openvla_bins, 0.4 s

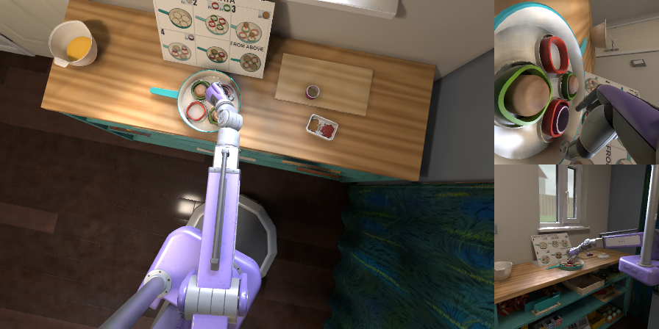R -99 -287 1075, 30 -53 79, -89 -45 4, 35, tips 14 7 122, 15 82 123, 7 33 71, -8 28 66, -17 31 58. Base. Camera 1105, 0 -8 -100

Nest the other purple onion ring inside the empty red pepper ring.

189 125 106 127 129 143 120 129 129 128 128 129 128 127 131 139 128 130 134 128 128 133 128 128 128
